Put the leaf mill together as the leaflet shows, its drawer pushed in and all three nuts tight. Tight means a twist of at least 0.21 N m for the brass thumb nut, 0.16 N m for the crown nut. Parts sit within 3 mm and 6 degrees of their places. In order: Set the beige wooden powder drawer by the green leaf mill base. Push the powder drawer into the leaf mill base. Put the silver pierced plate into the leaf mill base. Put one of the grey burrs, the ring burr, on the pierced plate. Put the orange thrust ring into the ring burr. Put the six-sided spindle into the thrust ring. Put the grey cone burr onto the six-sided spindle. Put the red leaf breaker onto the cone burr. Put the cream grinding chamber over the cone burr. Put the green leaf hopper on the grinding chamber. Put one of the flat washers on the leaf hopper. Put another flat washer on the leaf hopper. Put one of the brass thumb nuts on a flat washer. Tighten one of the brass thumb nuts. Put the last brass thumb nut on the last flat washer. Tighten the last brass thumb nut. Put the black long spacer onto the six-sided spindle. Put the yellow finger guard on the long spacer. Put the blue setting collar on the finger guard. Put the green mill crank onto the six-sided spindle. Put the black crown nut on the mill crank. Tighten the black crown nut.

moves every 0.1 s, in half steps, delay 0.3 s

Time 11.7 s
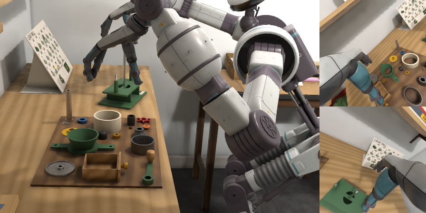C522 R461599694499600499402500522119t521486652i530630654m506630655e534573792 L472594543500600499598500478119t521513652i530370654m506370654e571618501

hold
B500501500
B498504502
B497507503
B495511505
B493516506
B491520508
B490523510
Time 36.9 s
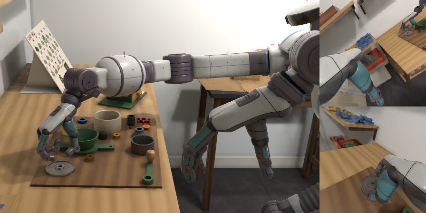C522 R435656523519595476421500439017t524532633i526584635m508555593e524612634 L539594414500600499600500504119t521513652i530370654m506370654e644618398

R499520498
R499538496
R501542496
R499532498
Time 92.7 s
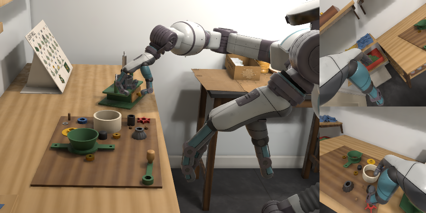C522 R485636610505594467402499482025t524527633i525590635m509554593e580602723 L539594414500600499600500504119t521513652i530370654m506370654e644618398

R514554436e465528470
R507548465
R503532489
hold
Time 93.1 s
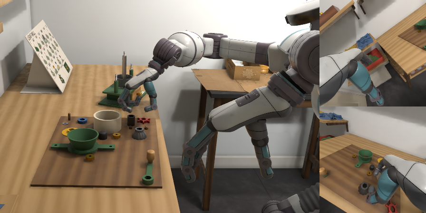C522 R490645591506594467402500481025t524527633i525590635m509554593e569607715 L539594414500600499600500504119t521513652i530370654m506370654e644618398

hold
hold
hold
R500518500498500499500
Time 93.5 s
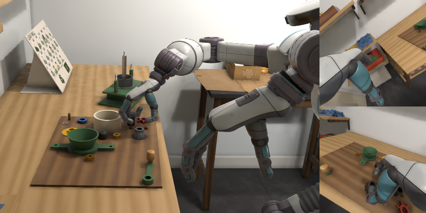C522 R491652586506594467402500481025t524527633i525590635m509554593e566611713 L539594414500600499600500504119t521513652i530370654m506370654e644618398

R502536499
R502542499
R500530500
hold
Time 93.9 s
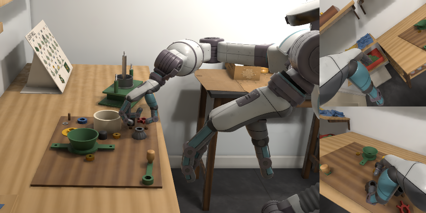C522 R491654586506594466402500481025t524527633i525590635m509554593e566611713 L539594414500600499600500504119t521513652i530370654m506370654e644618398

R500504500
hold
Rt500503500i500497500
Rt500507500i501493500
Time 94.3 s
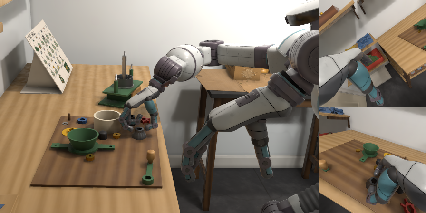C522 R491659586506594466402500481025t524527633i525590635m509554593e567614713 L539594414500600499600500504119t521513652i530370654m506370654e644618398

Rt500510500i501490500
Rt500510500i501489500
Rt500505500i501494500
Rt500501498i501495497m500500498
Rt501508495i502488493m500500496
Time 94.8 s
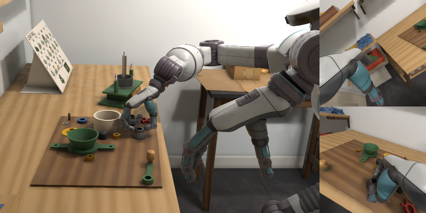C522 R491659586506594466402500481016t524532633i526583635m509554593e567614713 L539594414500600499600500504119t521513652i530370654m506370654e644618398

Rt502514493i503483491
Ri503485493m500500496
R500498500t502519493i504481492m500500496
R500496500t502519492m500500496
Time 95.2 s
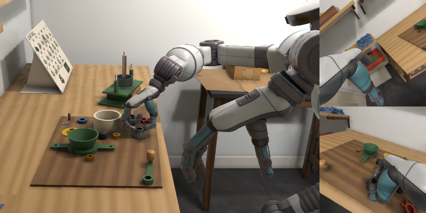C522 R491659586507594466402500481013t524533633i526580635m509554591e567614713 L539594414500600499600500504119t521513652i530370654m506370654e644618398

R500492500i503481491m500500496
R500488500m500500496
R500484500
R500484500m500500496
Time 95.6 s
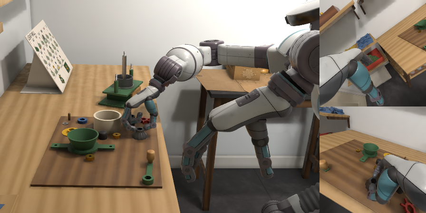C522 R491658586507594466402500481012t524534634i528579636m509554586e567614713 L539594414500600499600500504119t521513652i530370654m506370654e644618398

hold
R500494500
Rm500502499
hold
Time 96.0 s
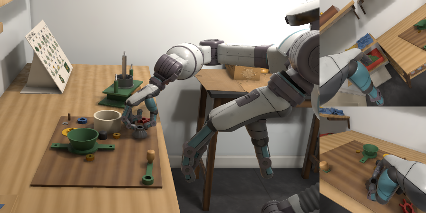C522 R491656586507594466402500481012t524534634i528579636m509554581e567613713 L539594414500600499600500504119t521513652i530370654m506370654e644618398

R500496500
R500490500
R500482500e498486501
R500472500
R501466502
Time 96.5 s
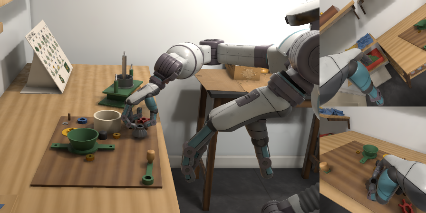C522 R491655586506594466402500481013t524534634i528579636m509556579e567613713 L539594414500600499600500504119t521513652i530370654m506370654e644618398

R500456506
R496448517
R488446549
R479448580e543468538
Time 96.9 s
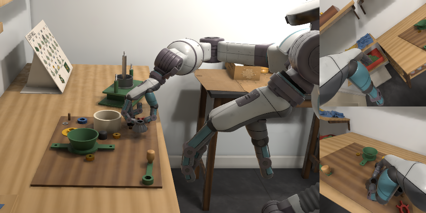C522 R491650586506594466402500481013t524534634i528579636m509556579e567611713 L539594414500600499600500504119t521513652i530370654m506370654e644618398

R475448602e555468544
R475448604e554470540
R477446601499498498500e553474538
R478444599e545476530
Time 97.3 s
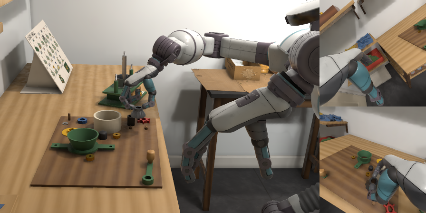C522 R488640597506594466402500481013t524534634i528579636m509556579e571606717 L538594414500600499600500504119t521513652i530370654m506370654e644618398

R478442599e544478528
R478440597t503519491e537480521
R478440597e531480517
R478440597500498500500e526482514
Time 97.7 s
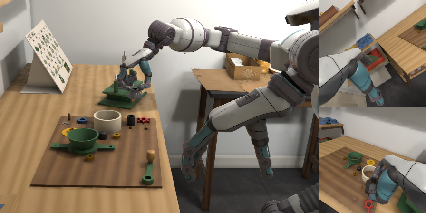C522 R483629618507594466402501480013t524534634i528579636m509556579e581600725 L539594414500600499600500504119t521513652i530370654m506370654e644618398

R478438597e524482512
R478440597
R478440597
R478444597
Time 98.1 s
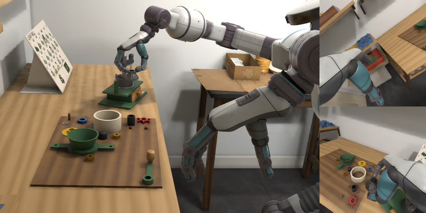C522 R479617637508594466402500480013t525534634i528579636m509556579e589597729 L539594414500600499600500504119t521513652i530370654m506370654e644618398

R479450601502498499500
R477458603e502486501
R476468607e500488500
R476476607500500500500e500492500
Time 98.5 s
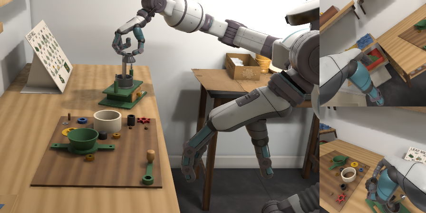C522 R474606657508594466402501479013t525534634i528579636m509556579e592594730 L539594414500600499600500504119t521513652i530370654m506370654e644618398

R479490592e498498499
R485502570e496496499
R491508537
R497510513
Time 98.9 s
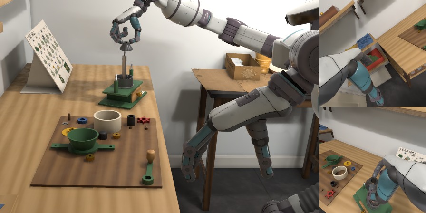C522 R469600679508594466402501478013t525534634i528579636m509556579e592592730 L539594414500600499600500504119t521513652i530370654m506370654e644618398

R500508500
hold
Rt504519491
hold
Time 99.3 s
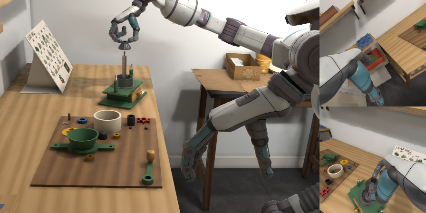C522 R467602686508594466402501478013t525534634i528579636m509556579e592592731 L539594414500600499600500504119t521513652i530370654m506370654e644618398

hold
R501504498
R501512498500502500500
R499518498
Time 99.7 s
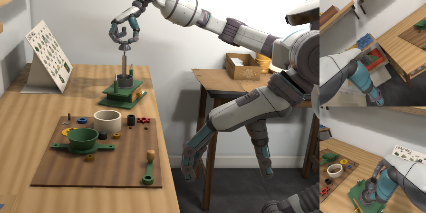C522 R467602686508594466402501478013t527534634i527579636m509556579e592592731 L539594414500600499600500504119t521513652i530370654m506370654e644618398

R500518500501502502500
R500518500501502502500
R500516500501504502500
R500514500
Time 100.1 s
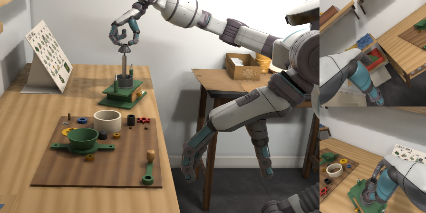C522 R467605685508594466402501479013t527534634i527579636m509556579e593593731 L539594414500600499600500504119t521513652i530370654m506370654e644618398

R500510500
R500504500
hold
hold
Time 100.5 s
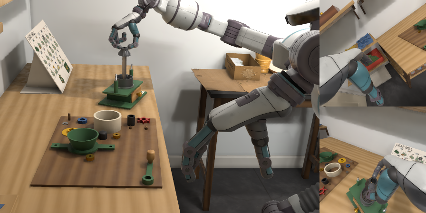C522 R467609685506594467402500481013t527534634i527579636m509556579e595594732 L539594414500600499600500504119t521513652i530370654m506370654e644618398

R502500501
R502504501
R501506502
R500506500
hold
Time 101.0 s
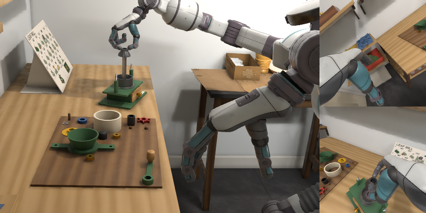C522 R467609685506594467402500481013t527534634i527579636m509556579e595594732 L539594414500600499600500504119t521513652i530370654m506370654e644618398

hold
Rt500519491
hold
hold
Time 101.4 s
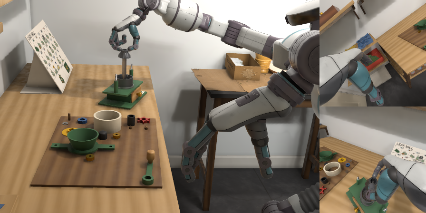C522 R467611685506594466402500481013t527534634i527579636m509556579e596595732 L539594414500600499600500504119t521513652i530370654m506370654e644618398

R500522500499498496500
R501544502498494494500
R499562502500492494500
R499564502499494496500
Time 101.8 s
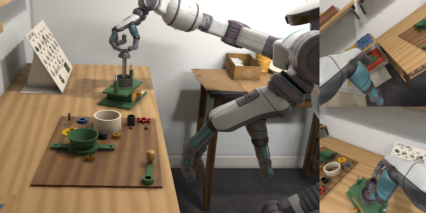C522 R467611685506594466402500481013t526534634i527579636m509556579e596595732 L539594414500600499600500504119t521513652i530370654m506370654e644618398

R500566500499496498500
R502566499500496500500e509510504
R502566499500496500500e507510502
R500564500e507510502
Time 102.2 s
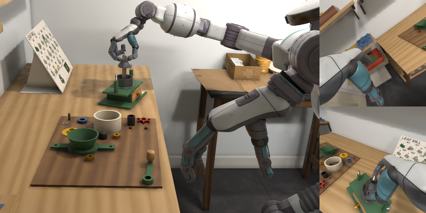C522 R467623686512593466403504477013t526534634i527579636m509556579e595598732 L538594414500600499600500504119t521513652i530370654m506370654e644618398

R500550500500498500500
R500530500
R500510500
hold
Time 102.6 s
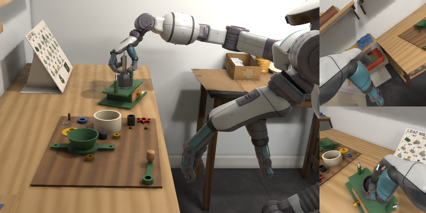C522 R467637686513593467403504474013t526534634i527579636m509556579e596600732 L539594414500600499600500504119t521513652i530370654m506370654e644618398

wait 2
R502500499t501510496i501490495
Rt499500500i500499500
Rt500499500i500501500
hold
R500502500t500498500i500501500
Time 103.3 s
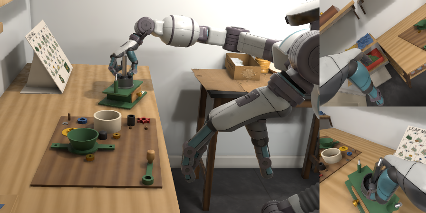C522 R468640686512593467403504474013t526534634i527579636m509556579e597601732 L539594414500600499600500504119t521513652i530370654m506370654e644618398

Rt500498500i500501500
Rt500495500i499505500m500500501
Rt499495500i498508499m500499506
Rt499497500i498506499m500500507
Rt499501499i499502499m500500507
Rm500500507
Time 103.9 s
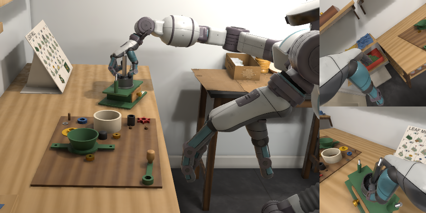C522 R468640686513593467404504474018t526531634i527582636m509556579e597601732 L539594414500600499600500504119t521513652i530370654m506370654e644618398

Rm500499506
Rm500499505
hold
hold
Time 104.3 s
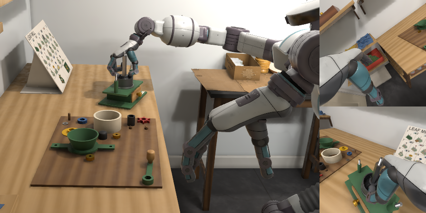C522 R468640686513593467404504474022t525529633i525588635m509556588e597601732 L539594414500600499600500504119t521513652i530370654m506370654e644618398

R500472500
R500442500
R500408500
R500394500
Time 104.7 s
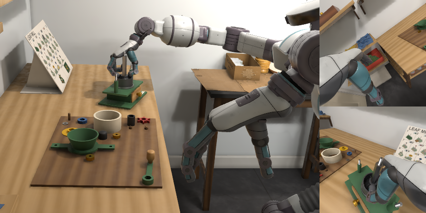C522 R468640686513593467404504474021t525530633i525587635m509555593e597601732 L539594414500600499600500504119t521513652i530370654m506370654e644618398

R500384500e477470491
R501390496500502500500t499498500i499502500e481468492
R512424474500514500500t499497500
R524466448500530500500
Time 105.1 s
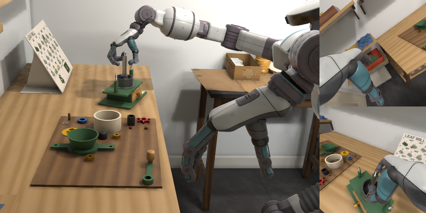C522 R468624686512594467403503474021t525530633i525587635m509555593e595598732 L539594414500600499600500504119t521513652i530370654m506370654e644618398

R530500434502538501500i500501500
R532514432501540502500
R531528430501540502500
R532540432501540502500
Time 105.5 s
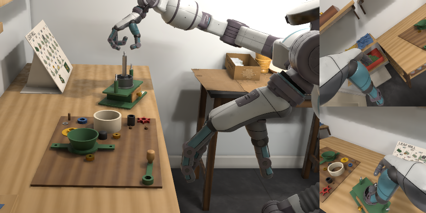C522 R470608681509594466401504484024t524527633i525589635m509555593e595594732 L539594414500600499600500504119t521513652i530370654m506370654e644618398

R531548430500540500500
R529556430500540500500
R529560428502540499500e486506495
R529562428502540501500e475506490
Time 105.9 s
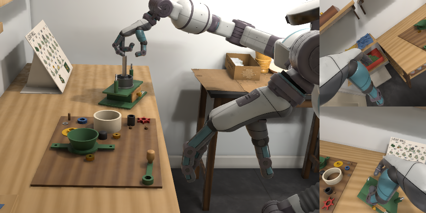C522 R476613667498594466401502512025t524527633i525590635m509555593e602594734 L539594414500600499600500504119t521513652i530370654m506370654e644618398

R529562428502542501500
R529562428500542500500
R528562426500540500500
R528560426502540499500
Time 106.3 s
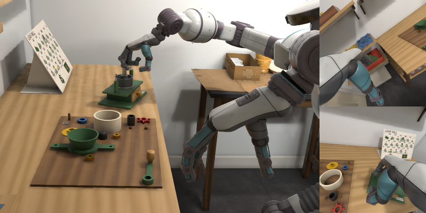C522 R482626651486594469410501543025t524527633i525590635m509555593e598596733 L539594414500600499600500504119t521513652i530370654m506370654e644618398

R528558426504540499500e414524454
R528554426504540499500e404526442
R526556427502540499500e405532438
R525562429501538498500e405540430
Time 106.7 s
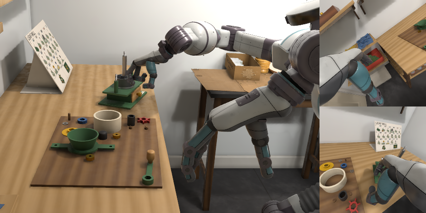C522 R487637639478594473423501564025t524527633i525590635m509555593e589600729 L539594414500600499600500504119t521513652i530370654m506370654e644618398

R517562448501528498500e429536440
R511556470503516497500
R505536488501508498500
hold
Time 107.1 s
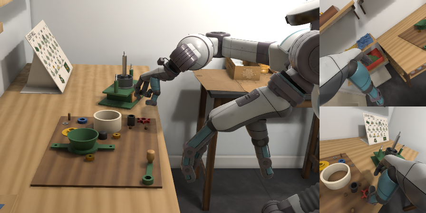C522 R493650623470594481446500584025t524527633i525590635m509555593e568608714 L539594414500600499600500504119t521513652i530370654m506370654e644618398

hold
hold
hold
R496520501
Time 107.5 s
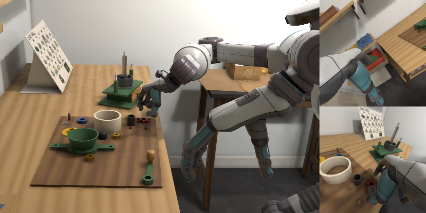C522 R494656621470594483450500587025t524527633i525590635m509555593e566611712 L539594414500600499600500504119t521513652i530370654m506370654e644618398

R496536499
R496542499
R498530499499500502500
R500516500
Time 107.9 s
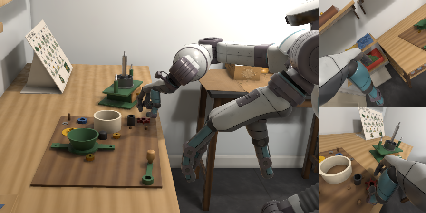C522 R494658621471594483450500587025t524527633i525590635m509555593e566611712 L539594414500600499600500504119t521513652i530370654m506370654e644618398

hold
hold
Rt500501500i500498500
Rt500505500i500495500
